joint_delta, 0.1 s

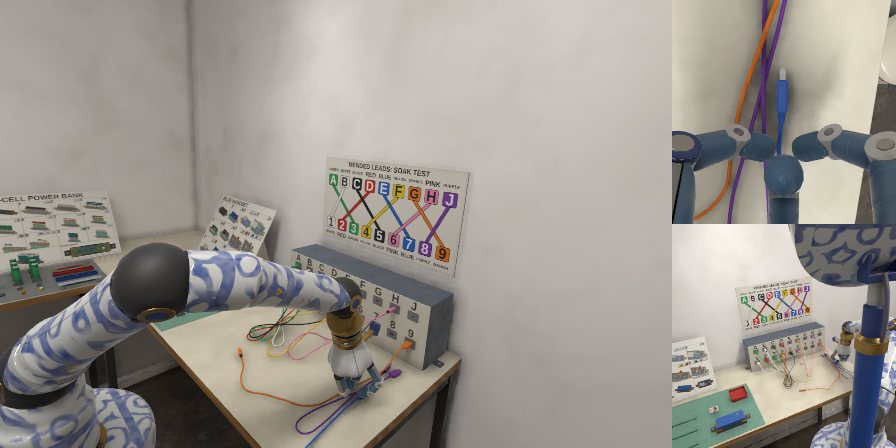R joints -108 -49 -120 91 -45 54 115, 536 -280 29, 23 -1 -97, -43 -90 -9, 18, tips 0 -15 132, 13 8 133, 18 -10 95. Torso joints 426. Base. Camera 30 -677 561, 70 67 -24, 70 -71 6

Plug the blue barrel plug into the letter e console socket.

R475485481488489496518499t500500500i500499500m500500500 B500500500
